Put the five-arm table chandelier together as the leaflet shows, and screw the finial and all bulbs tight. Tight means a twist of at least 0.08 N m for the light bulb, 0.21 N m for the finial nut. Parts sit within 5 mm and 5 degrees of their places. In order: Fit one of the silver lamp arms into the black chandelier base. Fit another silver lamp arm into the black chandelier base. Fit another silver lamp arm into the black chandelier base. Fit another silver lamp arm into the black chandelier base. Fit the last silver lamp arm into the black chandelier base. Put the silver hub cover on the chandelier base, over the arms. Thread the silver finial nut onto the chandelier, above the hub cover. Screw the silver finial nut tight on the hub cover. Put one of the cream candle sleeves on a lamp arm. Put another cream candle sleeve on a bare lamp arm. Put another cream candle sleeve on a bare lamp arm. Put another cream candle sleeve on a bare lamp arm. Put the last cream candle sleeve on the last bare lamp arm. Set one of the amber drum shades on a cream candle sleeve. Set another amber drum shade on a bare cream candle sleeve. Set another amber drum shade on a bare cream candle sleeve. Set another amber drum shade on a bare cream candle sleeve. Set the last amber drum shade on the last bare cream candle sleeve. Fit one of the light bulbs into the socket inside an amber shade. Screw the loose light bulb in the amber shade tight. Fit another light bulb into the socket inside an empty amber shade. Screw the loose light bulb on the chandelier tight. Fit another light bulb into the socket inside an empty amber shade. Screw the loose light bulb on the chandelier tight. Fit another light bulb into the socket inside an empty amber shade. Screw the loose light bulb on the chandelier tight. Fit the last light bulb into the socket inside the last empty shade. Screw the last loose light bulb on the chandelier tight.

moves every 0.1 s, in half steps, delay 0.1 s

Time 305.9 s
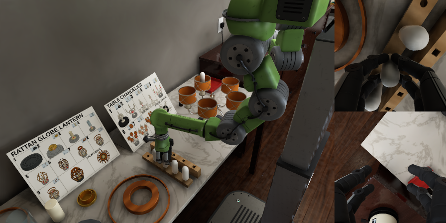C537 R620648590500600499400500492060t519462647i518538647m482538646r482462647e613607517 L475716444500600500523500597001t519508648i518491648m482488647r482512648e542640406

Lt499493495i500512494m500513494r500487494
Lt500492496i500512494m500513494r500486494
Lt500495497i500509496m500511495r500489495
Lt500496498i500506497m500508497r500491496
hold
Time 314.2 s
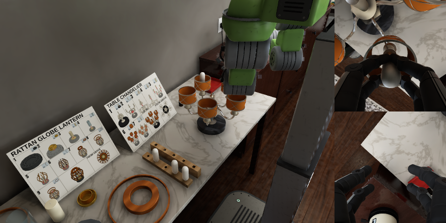C537 R620648590500600499400500492060t519462647i518538647m482538646r482462647e613607517 L572668542499600500506500600000t519505645i518493645m482491645r482509646e557614467

L497500497499618498500
L500500497499616498500
L500500497500616500500
L500500497500618500500
L500500497497618500500
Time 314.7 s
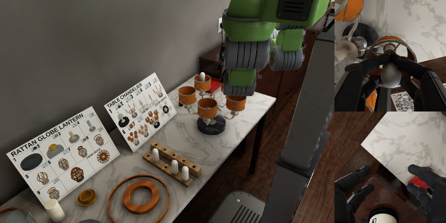C537 R620648590500600499400500492060t519462647i518538647m482538646r482462647e613607517 L572668542500600499591500541000t519505645i518493645m482491645r482509646e556610467

L500500497497618500500
L500500497499618498500
L500500497499610498500t499494497m500510496
Re500502503 L499498496500568500500t499498498i500506497m500505498r500494497e503478503
L500498494500524500500t499506501i500497500m500497501r500502500
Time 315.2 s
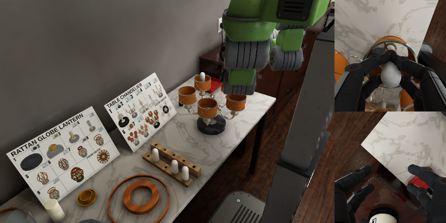C537 R620648590500600499400500492060t519462647i518538647m482538646r482462647e613607517 L572669543499600498580499440000t519505645i518493645m482492645r482509646e557605468

Lt499511501i500490501m500492502r500508501
L500500497t499512502i500489502m500491502r500508501
Lt499511501i500491501m500493501r500507501
Lt499508501i500496501m500497500r500506501
Lt500501500i500499500r500502500
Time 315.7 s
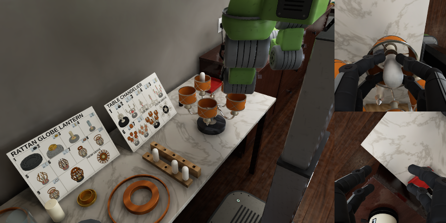C537 R620648590500600499400500492060t519462647i518538647m482538646r482462647e613608517 L572669543499600497573499431018t519518647i518483647m482483647r482517646e557603468

Lt500498500r500499500
Li500501500
hold
hold
L499496496503456500500
L499496496503410500500
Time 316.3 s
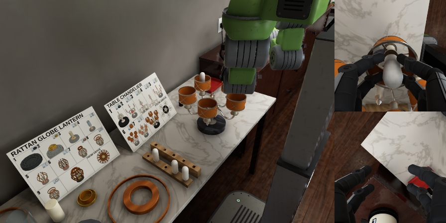C537 R620648590500600499400500492060t519462647i518538647m482538646r482462647e613608517 L572669543499600498575500434019t518518647i518483647m482483647r482518647e557603468

L500498494501392502500
L500498494501390502500
L500496494503390503500
L500496494503390503500
L502496496503390503500
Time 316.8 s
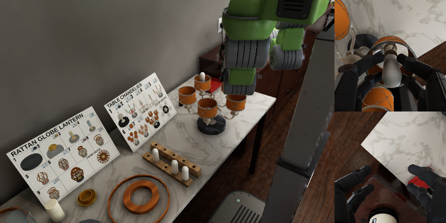C537 R620648590500600499400500492060t519462647i518538647m482538646r482462647e613608517 L572668542499600499596501528019t518518647i518483647m482482647r482518647e557608467

L500496497501390502500
L500498497501390502500
L500500497503390500500
L502498496503392500500
L499498496501390502500
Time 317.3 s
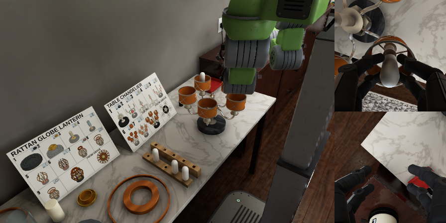C537 R620648590500600499400500492060t519462647i518538647m482538646r482462647e613608517 L572668542499600499526501597019t518518647i518483647m482482647r482518647e557612467

L500498497501390502500
L500498497501390502500
L500498497501390502500
L500498497501392502500
L502500496503392500500
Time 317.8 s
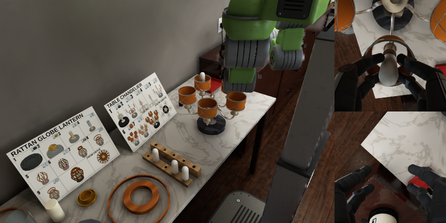C537 R620648590500600499400500492060t519462647i518538647m482538646r482462647e613608517 L572668542498600499431500573019t518518647i518483647m482482647r482518647e557615468

L499498496503390500500
L499498496501390502500
L500498497501390502500
L502498496501390502500
L500498497503390500500
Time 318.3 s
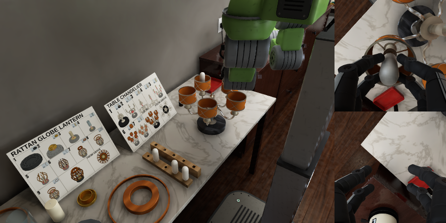C537 R620648590500600499400500492060t519462647i518538647m482538646r482462647e613608517 L572668542498600499402498479019t518518647i518483647m482482647r482518647e557618468

L500498497503390500500
L499498496501390502500
L499498496501390502500
L500498497503390500500t500497500i500503500m500503500r500497500
L500498497503390500500t500495500i500505500m500505500r500495500
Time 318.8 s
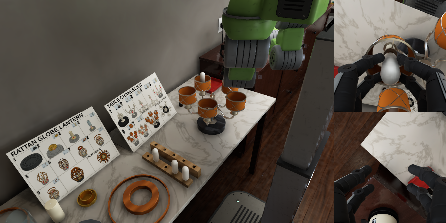C537 R620648590500600499400500492060t519462647i518538647m482538646r482462647e613608517 L572668542498600499467498406019t518518647i518483647m482483647r482517647e557620468

L500498497503398500500t500495500i500505500r500495500
L499498496501436502500t500499500i500505500m500505500r500495500
Lt500501500i500505500m500505500r500495500
L500498497500496500500i500501500m500505500r500495500
Lm500505500r500494500
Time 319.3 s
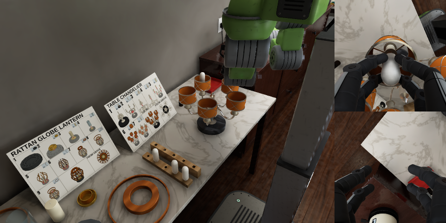C537 R620648590500600499400500492060t519462647i518538647m482538646r482462647e613608517 L572668542498600499525499403010t518515647i518489647m482490647r482511647e557621469

L499500496i500499499m500503500r500493499
L500500494500508500500t500496499i500507498m500505498r500494497
L500498494500546500500t500493497i500512495m500509495r500491494
L500498497499588498500t500490496i500516493m500513493r500487493
L500498497499606498500i500515494r500488494
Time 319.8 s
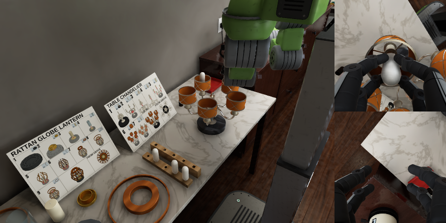C537 R620648590500600499400500492060t519462647i518538647m482538646r482462647e613608517 L572668542498600499503499400006t519512646i518490646m482493646r482507646e557621468

L500498497499610498500m500511495
L500498497499610498500
L499498496499610498500r500488494
L499498496500610500500
L499498496500610500500
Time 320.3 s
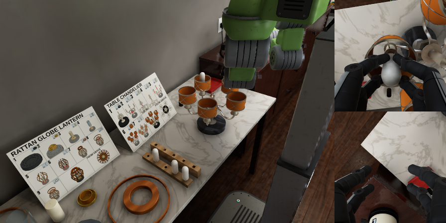C537 R620648590500600499400500492060t519462647i518538647m482538646r482462647e613608517 L572668542499600499416499445003t519511646i518492646m482494645r482507646e557620468

L500498494497610500500
L499498496497610500500
L500500497499610498500
L500500497499610498500
L499498496500610500500
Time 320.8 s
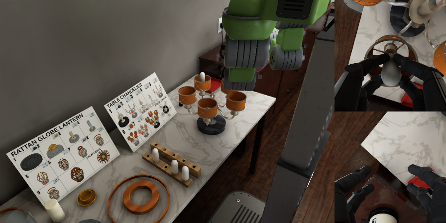C537 R620648590500600499400500492060t519462647i518538647m482538646r482462647e613608517 L573668542499600499410500543003t519511645i518492646m482494645r482507646e557618468

L499498496500610500500
L500498497499608498500
L500498497499610498500
L499498496500610500500
L500498497500610500500
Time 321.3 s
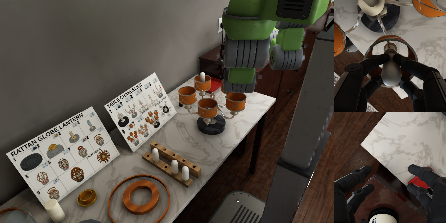C537 R620648590500600499400500492060t519462647i518538647m482538646r482462647e613608517 L572668542499600499489501599003t519511646i518492646m482494645r482507646e557615468

L502498496499610498500
L502498496499610498500
L500496497499610498500
L500496497499610498500
L500496497499610498500
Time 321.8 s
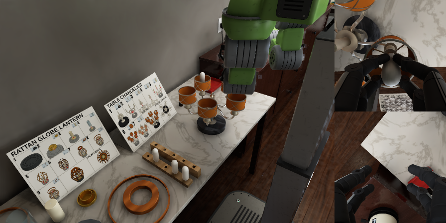C537 R620648590500600499400500492060t519462647i518538647m482538646r482462647e613608517 L572668542499600499579502561003t519511645i518492646m482494645r482507646e557612467

L502496496500610500500
L502498496500610500500
L502498496499610498500
L500496497499610498500
L500496497499602498500r500488495
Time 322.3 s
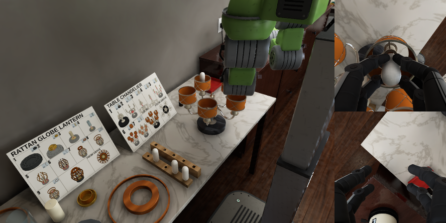C537 R620648590500600499400500492060t519462647i518538647m482538646r482462647e613608517 L572669542498600499593501464003t519511645i518492646m482494645r482507646e557608467

L502496496499564498500t500496498i500508496m500506497r500493497
L500496497500524500500t500502500i500498499m500496500r500503500
Lt499506501i500492500m500489501r500509500
Lt499506501i500491500m500489501r500510500
Lt499506501i500492501m500490501r500509501
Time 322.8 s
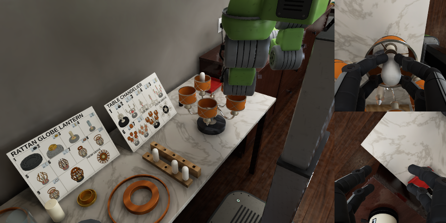C537 R620648590500600499400500492060t519462647i518538647m482538646r482462647e613608517 L572668542498600499572501431012t519515646i518487646m482488646r482512646e557606467

Lt500502501i500496501m500496501r500504501
Li500499500m500499500
Lt500499500i500501500m500501500
Lr500499500
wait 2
L502498496500454500500
L502498496501408502500
